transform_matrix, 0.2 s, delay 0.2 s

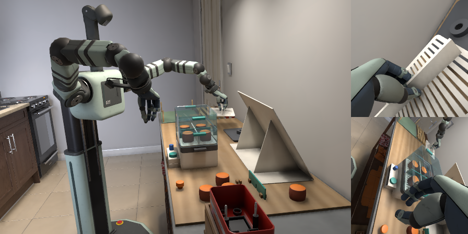R 524 -317 260, -3 -1 -100, -1 100 -1, 17, tips 13 25 104, 20 54 105, 5 54 105, -8 33 55. L 553 472 127, -4 2 -100, -93 -36 3, 0, tips 12 -34 105, 20 -45 106, 5 -46 105, -8 -34 49. Base. Camera 973 -1043 462, -42 88 -23, 91 42 -6
right matrix: -1.000 -0.009 -0.030 0.524 -0.008 1.000 -0.009 -0.317 0.030 -0.008 -1.000 0.260; gripper: 0.017; thumb: 0.013 0.025 0.104; index: 0.020 0.054 0.105; middle: 0.005 0.054 0.105; ring: -0.008 0.033 0.055
left matrix: 0.355 -0.934 -0.041 0.553 -0.934 -0.356 0.018 0.472 -0.032 0.032 -0.999 0.127; gripper: 0.000; thumb: 0.012 -0.034 0.105; index: 0.020 -0.045 0.106; middle: 0.005 -0.046 0.105; ring: -0.008 -0.034 0.049
base: 0.000 0.000 0.000

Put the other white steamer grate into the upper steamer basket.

right matrix: -1.000 -0.008 -0.029 0.524 -0.008 1.000 -0.009 -0.317 0.029 -0.009 -1.000 0.260; ring: -0.008 0.034 0.054
left matrix: 0.226 -0.970 -0.085 0.544 -0.973 -0.229 0.027 0.385 -0.046 0.077 -0.996 0.180; thumb: 0.014 -0.044 0.102; index: 0.019 -0.040 0.103; middle: 0.005 -0.042 0.103; ring: -0.008 -0.036 0.047
